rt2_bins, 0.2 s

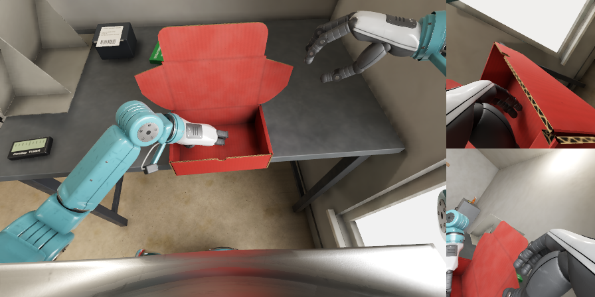R 451 -197 1104, 14 56 -82, 49 68 55, 33, tips 15 23 124, 21 70 125, 4 71 126. L 439 36 867, 39 -1 -92, -4 100 -3, 72, tips 12 -4 124, 19 -93 125, 4 -89 125. Base. Camera 125 -3 1369, 50 -2 -86, -4 -100 0

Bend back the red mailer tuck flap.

0 135 133 135 147 149 121 165 128 128 128 128 129 128 128 129 128 128 128 128 128 128 128 73 128 128 128 128 127 128 128 128 128 128 128 128
